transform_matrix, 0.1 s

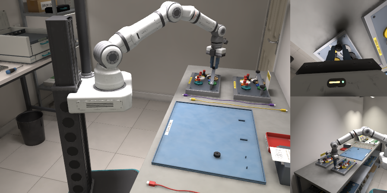R 692 323 92, -1 -1 -100, 64 -77 0, 23. Base. Camera 174 -1234 615, 5 91 -42, 100 -5 0
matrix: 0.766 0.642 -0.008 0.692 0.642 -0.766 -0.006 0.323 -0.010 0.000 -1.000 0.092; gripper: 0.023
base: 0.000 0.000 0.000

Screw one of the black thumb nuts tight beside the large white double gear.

matrix: 0.769 0.639 -0.008 0.693 0.639 -0.769 -0.006 0.323 -0.010 0.000 -1.000 0.093; gripper: 0.000
